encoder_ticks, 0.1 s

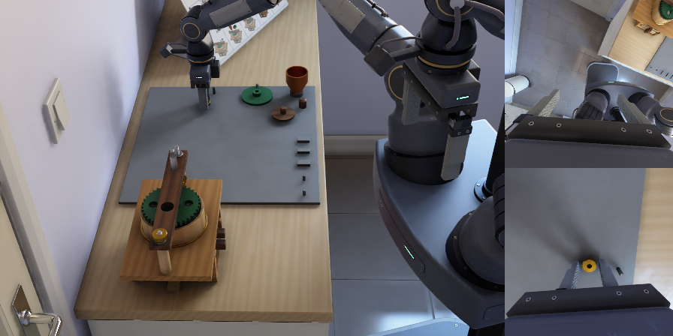R joints 58 53 21 57 -35 60 -15, 433 -631 27, 0 1 -100, -29 -96 -1, 37. L joints -23 -11 7 87 -17 112 24, 268 218 493, 0 0 -100, 0 -100 0, 110. Torso joints 583. Base. Camera 653 864 1070, -17 -74 -65, -97 25 -4
2710,2653,2289,2701,1650,2736,1872,37,1791,1928,2129,3042,1850,3326,2322,110,583,0,0,2048

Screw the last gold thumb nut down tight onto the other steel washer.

2711,2657,2287,2701,1649,2731,1872,37,1791,1927,2129,3042,1850,3326,2322,110,583,0,0,2048
